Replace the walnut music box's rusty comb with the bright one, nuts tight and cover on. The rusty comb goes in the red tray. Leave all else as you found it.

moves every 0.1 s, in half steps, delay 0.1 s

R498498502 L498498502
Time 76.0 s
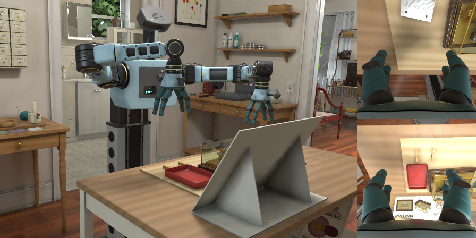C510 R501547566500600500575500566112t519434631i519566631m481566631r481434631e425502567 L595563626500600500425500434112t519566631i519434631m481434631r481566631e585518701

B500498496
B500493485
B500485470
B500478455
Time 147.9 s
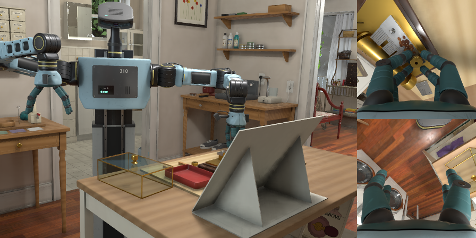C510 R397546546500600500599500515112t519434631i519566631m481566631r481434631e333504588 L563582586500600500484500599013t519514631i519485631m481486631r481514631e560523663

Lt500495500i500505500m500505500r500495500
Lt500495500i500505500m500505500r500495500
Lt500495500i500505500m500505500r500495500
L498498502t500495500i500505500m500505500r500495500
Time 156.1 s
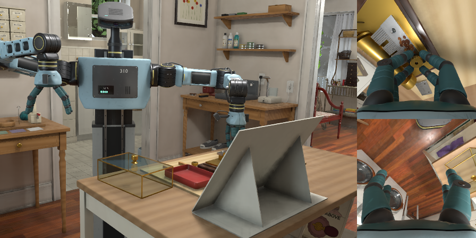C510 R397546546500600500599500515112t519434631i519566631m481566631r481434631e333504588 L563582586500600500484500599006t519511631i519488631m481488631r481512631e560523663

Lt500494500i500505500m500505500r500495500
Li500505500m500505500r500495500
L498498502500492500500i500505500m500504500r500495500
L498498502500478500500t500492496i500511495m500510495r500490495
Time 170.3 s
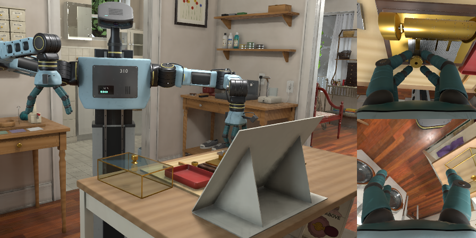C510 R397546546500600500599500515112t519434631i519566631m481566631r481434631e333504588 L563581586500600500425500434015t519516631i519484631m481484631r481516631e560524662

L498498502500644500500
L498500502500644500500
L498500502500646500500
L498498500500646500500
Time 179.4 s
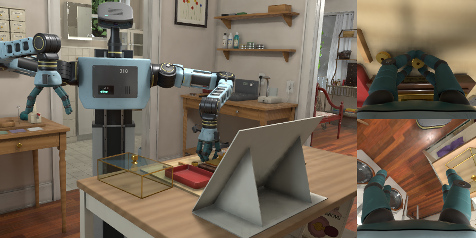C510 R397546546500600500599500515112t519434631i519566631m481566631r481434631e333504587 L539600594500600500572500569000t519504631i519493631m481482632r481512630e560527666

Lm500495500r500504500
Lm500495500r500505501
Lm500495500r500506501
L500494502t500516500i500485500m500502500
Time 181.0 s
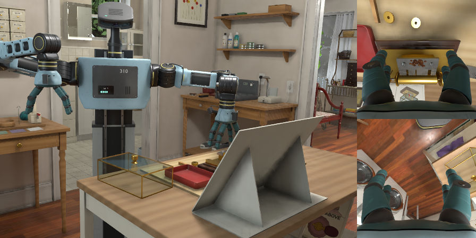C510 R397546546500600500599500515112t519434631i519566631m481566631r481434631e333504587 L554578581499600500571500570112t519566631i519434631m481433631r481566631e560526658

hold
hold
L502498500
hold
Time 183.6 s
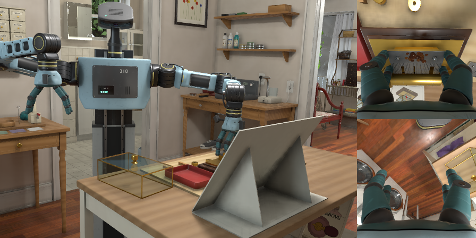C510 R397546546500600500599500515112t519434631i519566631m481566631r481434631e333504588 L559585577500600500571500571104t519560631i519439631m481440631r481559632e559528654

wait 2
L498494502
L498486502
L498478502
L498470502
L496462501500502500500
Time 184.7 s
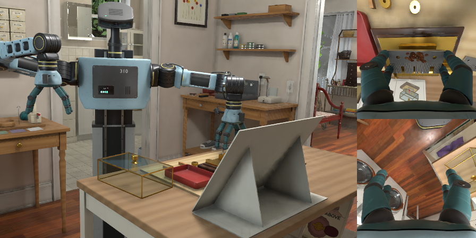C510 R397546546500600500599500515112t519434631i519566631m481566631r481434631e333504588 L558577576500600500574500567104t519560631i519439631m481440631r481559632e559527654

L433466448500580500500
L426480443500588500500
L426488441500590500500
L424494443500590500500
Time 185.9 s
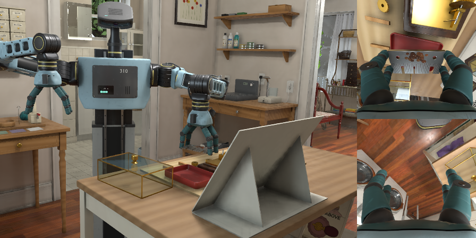C510 R397546546500600500599500515112t519434631i519566631m481566631r481434631e333504588 L524579548500600500574500433104t518560631i519439631m481440631r481559632e545531622

L480574487
L491550497498510500500
L498526502
hold
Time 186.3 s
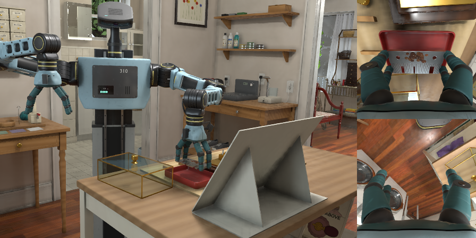C510 R397546546500600500599500515112t519434631i519566631m481566631r481434631e333504588 L521589546500600500566500425104t518559631i519439631m481440631r481559632e543535620

hold
hold
hold
L500508502
L500516502498500502500
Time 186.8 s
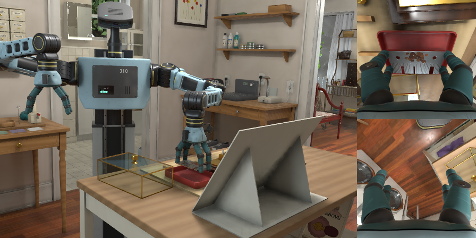C510 R397546546500600500599500515112t519434631i519566631m481566631r481434631e333504588 L521590546500600500566500425104t518560631i519439631m481440631r481559632e543535620

L500530502497500505500t500478503i500532503m500529503r500474503
L500536502
L500538502
L500534502498500502500
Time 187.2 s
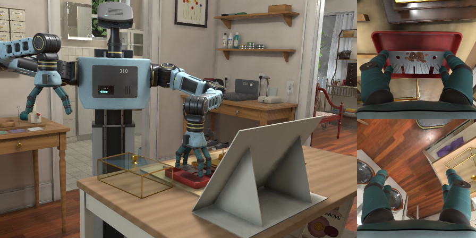C510 R397546546500600500599500515112t519434631i519566631m481566631r481434631e333504588 L521596546498600499566500425104t519559631i519439631m481440631r481559632e543537621

L500528502
L500522502
L500514502
hold
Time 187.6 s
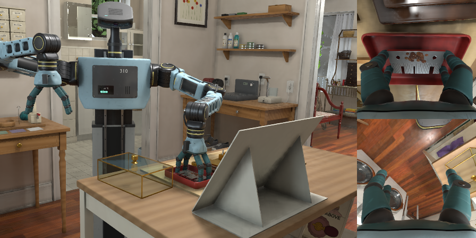C510 R397546546500600500599500515112t519434631i519566631m481566631r481434631e333504588 L521600546497600498566500425104t519559631i519439631m481440631r481559632e542539621

hold
L498500502
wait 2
Lt500489502i500516503m500514502r500488502
Lt499500500i500500499m500499500r500499500
Lt500502500i500498500m500498500r500502500
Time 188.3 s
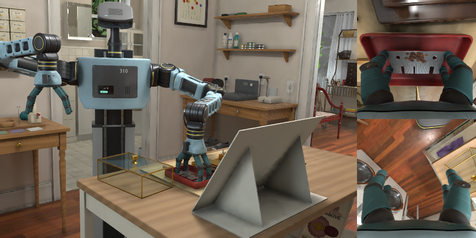C510 R397546546500600500599500515112t519434631i519566631m481566631r481434631e333504588 L521600546498600498566500425105t519560631i519439631m481440631r481559632e542539621

Lt500504500i500496500m500496500r500504500
L500500502t500506500i500497501m500496500r500505500
Lt500506500i500497501r500505500
Lr500504499
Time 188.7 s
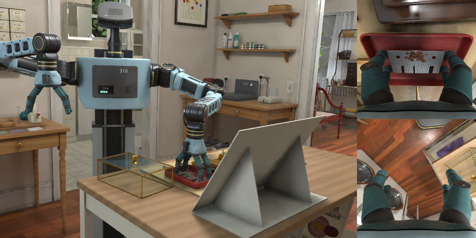C510 R397546546500600500599500515112t519434631i519566631m481566631r481434631e333504588 L521600546498600498566500425112t519566630i519434631m481435631r481564631e542539621

Lr500503499
L500494502
L500482502t500499501r500501500
L500456502r500499500
L498424502t500498501i500501500
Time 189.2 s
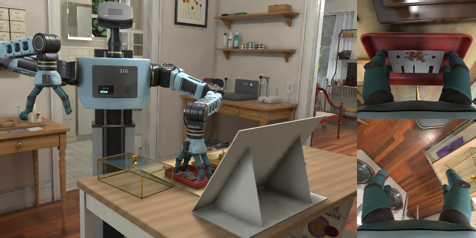C510 R397546546500600500599500515112t519434631i519566631m481566631r481434631e333504588 L521600546497600498566500425112t519568631i519433631m481434631r481568631e542539621

L507394507500498500500
L521378515500492500500t500499500
L543382532502482500500
L572402549502468500500
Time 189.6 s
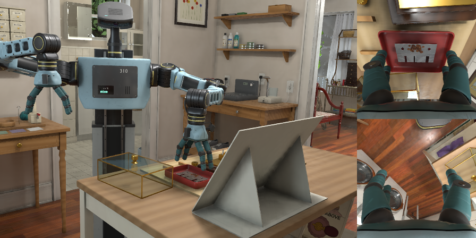C510 R397546546500600500599500515112t519434631i519566631m481566631r481434631e333504588 L523583547497600498568500427112t519566631i519434631m481434631r481566631e546532623

L597432566502458500500
L613462576502450500500
L622482582504446501500
L624494584504446501500
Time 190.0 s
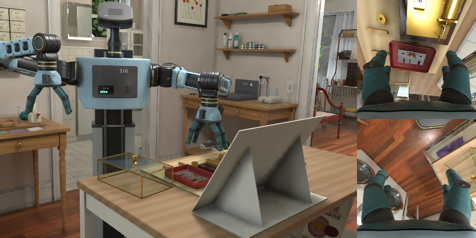C510 R397546546500600500599500515112t519434631i519566631m481566631r481434631e333504588 L535573555498600497580500441112t519566631i519434631m481434631r481566631e552529631

L624496584504446499500
L622498582502446500500
L622498584502444500500
L624498584502444500500
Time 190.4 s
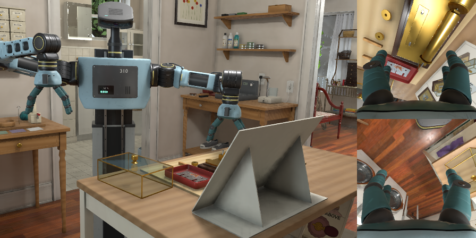C510 R397546546500600500599500515112t519434631i519566631m481566631r481434631e333504588 L558572569498600498596501471112t519566631i519434631m481434631r481566631e558526648

L624498584502446500500
L624498582502446498500
L622498582502446498500
L622498582502446498500
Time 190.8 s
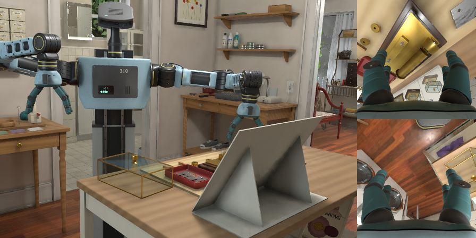C510 R397546546500600500599500515112t519434631i519566631m481566631r481434631e333504588 L578572582498600498600502501112t519566631i519434631m481434631r481566631e560524658

L620500583502446498500
L620502583502446498500
L616516579502448498500
L609542574502452498500
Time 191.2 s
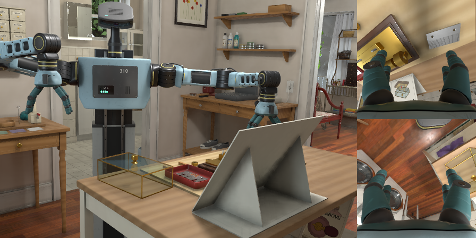C510 R397546546500600500599500515112t519434631i519566631m481566631r481434631e333504588 L598572595499600499595502531112t519566631i519434631m481434631r481566631e560523662

L588570561502460498500
L561594543502472498500
L534594525502484498500
L514578512
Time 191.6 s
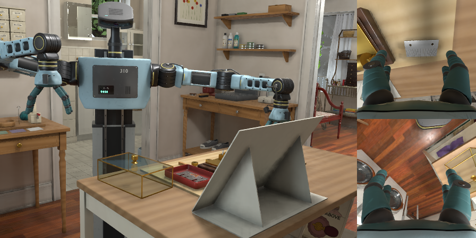C510 R397546547500600500599500515112t519434631i519566631m481566631r481434631e333504588 L611581604499600499587502549112t519566631i519434631m481434631r481566631e560525661

L505552505
hold
hold
hold
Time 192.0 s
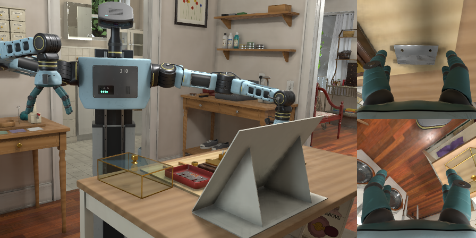C510 R397546546500600500599500515112t519434631i519566631m481566631r481434631e333504588 L613592605499600500585501552112t519566631i519434631m481434631r481566631e560528659

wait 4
L496496501
hold
hold
hold
L496510501
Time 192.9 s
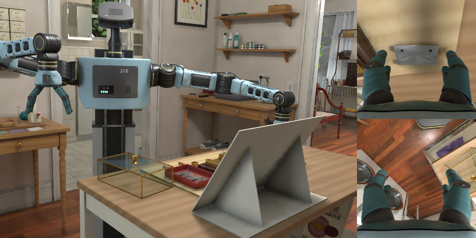C510 R397546546500600500599500515112t519434631i519566631m481566631r481434631e333504588 L613592605499600500585501552112t519566631i519434631m481434631r481566631e560528659

L496522501500498500500
L494536501502498500500
L496544501
L496542501
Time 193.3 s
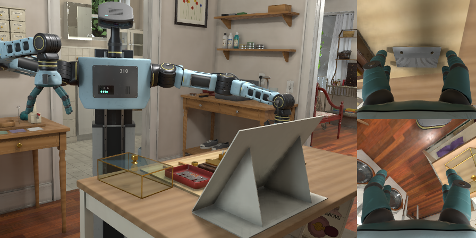C510 R397546546500600500599500515112t519434631i519566631m481566631r481434631e333504587 L613596605499600500585500553112t519566631i519434631m481434631r481566631e560528659

L496536503
L496522503
hold
hold
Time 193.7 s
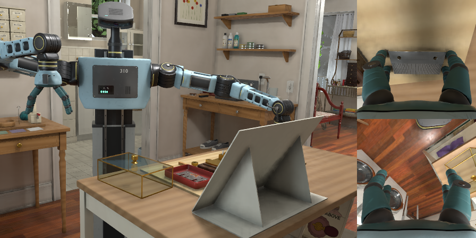C510 R397546546500600500599500515112t519434631i519566631m481566631r481434631e333504587 L613601605500600501585500553112t519567631i519434631m481434631r481566631e559530657

Lr500500501
Lt500499500
Lr500499501
Lt500489500i500511500m500506500r500489500
hold
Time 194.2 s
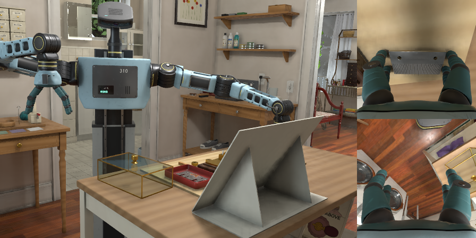C510 R397546546500600500599500515112t519434631i519566631m481566631r481434631e333504587 L613601605500600501585500553112t518564631i519435631m481434631r481566631e559531657

Lt500498500i500507500m500506500
Lt500504500i500500501m500507500
Lt500501501i500502501m500505501r500497501
Lt500491502i500510503m500509503r500491503
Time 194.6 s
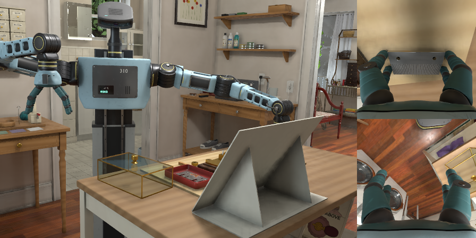C510 R397546546500600500599500515112t519434631i519566631m481566631r481434631e333504587 L613601605500600501585500553110t518563631i519437631m481439630r481561630e559531657

Lt500486502i500518503m500515504r500483503
Lt500483502i500523503m500521504r500478503
Lt500486502
Lr500479503
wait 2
L498498500
L498490500
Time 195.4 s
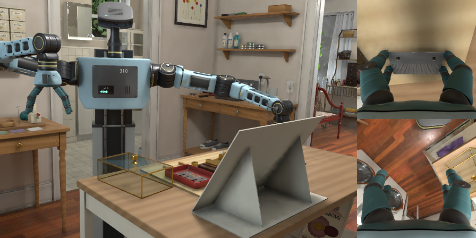C510 R397546546500600500599500515112t519434631i519566631m481566631r481434631e333504587 L613601605500600500585500553104t518560631i519439631m481440631r481559631e559531657

L498478500
L498466502
L498444502
L496420503
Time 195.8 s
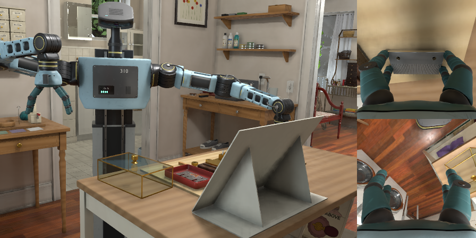C510 R397546546500600500599500515112t519434631i519566631m481566631r481434631e333504588 L613598605499600501585500553104t518560631i519439631m481440631r481559631e560529659

L488394498
L474378490500498500500
L448382478500494500500
L419402462500490500500
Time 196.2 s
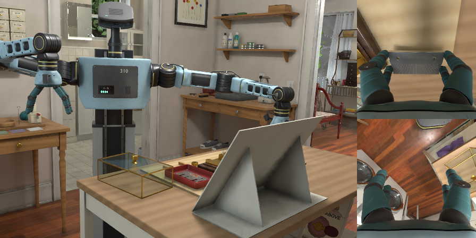C510 R397546546500600500599500515112t519434631i519566631m481566631r481434631e333504588 L612585604500600501585500553104t518560631i519439631m481440631r481559631e560526661

L393434450500486500500
L377462440500484500500
L369482437500484502500
L366494434498484502500e501502484
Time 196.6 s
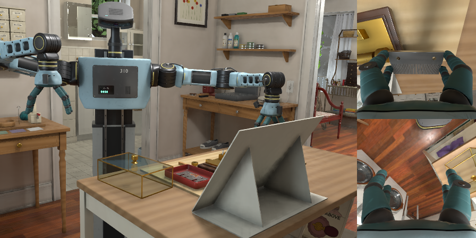C510 R397546546500600500599500515112t519434631i519566631m481566631r481434631e333504587 L595572596501600501580499559104t518560631i519439631m481440631r481559631e560523664

L366498434498484502500e500504474
L364500434498484502500e499506466
L369506437498484502500
L378514442498486502500
